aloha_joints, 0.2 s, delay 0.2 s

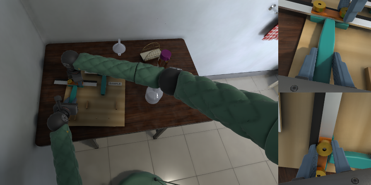R joints 48 9 -64 57 -134 80 141, 872 7 50, -1 0 -100, -99 16 1, 26. L joints 5 3 -10 86 -147 41 -36, 795 91 29, 69 -44 -58, -54 -84 0, 28. Torso joints 926. Base. Camera 307 61 906, 34 -34 -88, -53 -84 12
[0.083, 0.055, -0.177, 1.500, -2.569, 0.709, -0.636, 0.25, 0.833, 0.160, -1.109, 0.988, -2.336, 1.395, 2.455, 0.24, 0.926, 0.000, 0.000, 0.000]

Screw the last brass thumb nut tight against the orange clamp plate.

[0.081, 0.050, -0.172, 1.502, -2.581, 0.710, -0.627, 0.50, 0.834, 0.159, -1.112, 0.986, -2.342, 1.392, 2.463, 0.36, 0.926, 0.000, 0.000, 0.000]
